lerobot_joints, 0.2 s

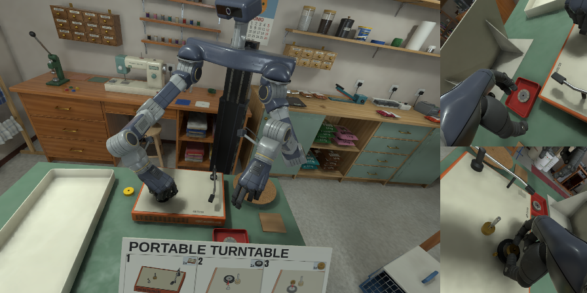R joints 5 66 -44 36 75 -87 -80, 597 -29 66, 1 0 -100, -15 99 0, 8, tips 18 30 106, 19 62 108, 7 45 63, -10 43 56, -22 42 51. L joints 46 51 -50 100 40 -90 10, 541 238 152, 0 0 -100, -98 20 0, 60, tips 15 -9 124, 24 -84 125, 6 -85 125, -10 -40 66, -22 -39 60. Torso joints 571. Base. Camera 1001 256 634, -80 -21 -56, -35 93 14
{"right_j1.pos": 5.2, "right_j2.pos": 66.4, "right_j3.pos": -43.6, "right_j4.pos": 36.4, "right_j5.pos": 75.5, "right_j6.pos": -86.7, "right_j7.pos": -79.6, "right_grip.pos": 9, "right_thumb_x.pos": 17.6, "right_thumb_y.pos": 30.4, "right_thumb_z.pos": 106.4, "right_index_x.pos": 18.6, "right_index_y.pos": 62.0, "right_index_z.pos": 108.0, "right_middle_x.pos": 6.6, "right_middle_y.pos": 45.2, "right_middle_z.pos": 62.9, "right_ring_x.pos": -9.9, "right_ring_y.pos": 42.8, "right_ring_z.pos": 55.6, "right_little_x.pos": -21.9, "right_little_y.pos": 42.0, "right_little_z.pos": 50.8, "left_j1.pos": 46.5, "left_j2.pos": 50.8, "left_j3.pos": -50.1, "left_j4.pos": 99.6, "left_j5.pos": 40.4, "left_j6.pos": -90.2, "left_j7.pos": 9.7, "left_grip.pos": 63, "left_thumb_x.pos": 14.9, "left_thumb_y.pos": -9.1, "left_thumb_z.pos": 124.3, "left_index_x.pos": 23.8, "left_index_y.pos": -84.1, "left_index_z.pos": 125.2, "left_middle_x.pos": 5.9, "left_middle_y.pos": -84.7, "left_middle_z.pos": 125.4, "left_ring_x.pos": -9.8, "left_ring_y.pos": -40.2, "left_ring_z.pos": 65.9, "left_little_x.pos": -21.6, "left_little_y.pos": -38.8, "left_little_z.pos": 59.8, "t1.pos": 570.6, "forward.pos": 0.0, "left.pos": 0.0, "turn_left.pos": 0.0}

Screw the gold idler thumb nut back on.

{"right_j1.pos": 9.7, "right_j2.pos": 60.6, "right_j3.pos": -44.1, "right_j4.pos": 49.3, "right_j5.pos": 69.9, "right_j6.pos": -80.3, "right_j7.pos": -61.7, "right_grip.pos": 0, "right_thumb_x.pos": 17.7, "right_thumb_y.pos": 40.5, "right_thumb_z.pos": 102.4, "right_index_x.pos": 19.6, "right_index_y.pos": 51.1, "right_index_z.pos": 102.1, "right_middle_x.pos": 6.6, "right_middle_y.pos": 44.5, "right_middle_z.pos": 62.5, "right_ring_x.pos": -10.8, "right_ring_y.pos": 42.8, "right_ring_z.pos": 55.6, "right_little_x.pos": -21.3, "right_little_y.pos": 41.2, "right_little_z.pos": 51.5, "left_j1.pos": 46.5, "left_j2.pos": 50.9, "left_j3.pos": -50.1, "left_j4.pos": 99.6, "left_j5.pos": 40.4, "left_j6.pos": -90.2, "left_j7.pos": 9.7, "left_grip.pos": 63, "left_thumb_x.pos": 14.8, "left_thumb_y.pos": -9.2, "left_thumb_z.pos": 124.3, "left_index_x.pos": 23.8, "left_index_y.pos": -83.8, "left_index_z.pos": 125.2, "left_middle_x.pos": 5.8, "left_middle_y.pos": -84.3, "left_middle_z.pos": 125.5, "left_ring_x.pos": -9.9, "left_ring_y.pos": -40.2, "left_ring_z.pos": 65.9, "left_little_x.pos": -21.1, "left_little_y.pos": -39.0, "left_little_z.pos": 59.2, "t1.pos": 570.4, "forward.pos": 0.0, "left.pos": 0.0, "turn_left.pos": 0.0}
